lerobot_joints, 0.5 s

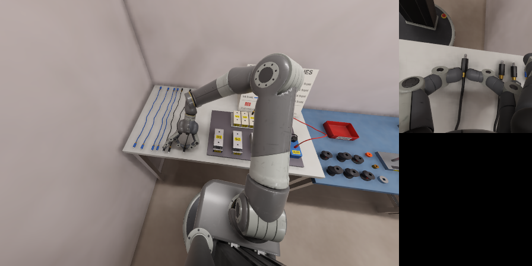R joints -3 45 42 106 -23 74 -77, 329 333 852, -58 7 -81, -11 98 17, 5, tips 0 -17 158, 30 108 169, 0 11 161, -30 103 173. Torso joints 691. Base. Head 13 57. Camera 8 172 1546, 53 12 -84, 22 -98 0
{"j1.pos": -3.4, "j2.pos": 45.0, "j3.pos": 42.1, "j4.pos": 106.0, "j5.pos": -22.5, "j6.pos": 74.2, "j7.pos": -76.5, "grip.pos": 3, "thumb_x.pos": 0.0, "thumb_y.pos": -17.1, "thumb_z.pos": 158.5, "index_x.pos": 30.3, "index_y.pos": 107.7, "index_z.pos": 169.2, "middle_x.pos": 0.0, "middle_y.pos": 11.0, "middle_z.pos": 160.8, "ring_x.pos": -30.3, "ring_y.pos": 103.4, "ring_z.pos": 173.2, "t1.pos": 690.6, "forward.pos": 0.0, "left.pos": 0.0, "turn_left.pos": 0.0, "pan.pos": 12.6, "tilt.pos": 57.1}

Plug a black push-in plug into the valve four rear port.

{"j1.pos": -3.1, "j2.pos": 44.0, "j3.pos": 42.6, "j4.pos": 105.9, "j5.pos": -22.4, "j6.pos": 75.6, "j7.pos": -76.8, "grip.pos": 0, "thumb_x.pos": 0.0, "thumb_y.pos": -7.1, "thumb_z.pos": 153.2, "index_x.pos": 30.3, "index_y.pos": 95.3, "index_z.pos": 175.4, "middle_x.pos": 0.0, "middle_y.pos": -4.0, "middle_z.pos": 151.7, "ring_x.pos": -30.3, "ring_y.pos": 106.9, "ring_z.pos": 170.5, "t1.pos": 690.6, "forward.pos": 0.1, "left.pos": 0.0, "turn_left.pos": 0.0, "pan.pos": 12.6, "tilt.pos": 57.1}
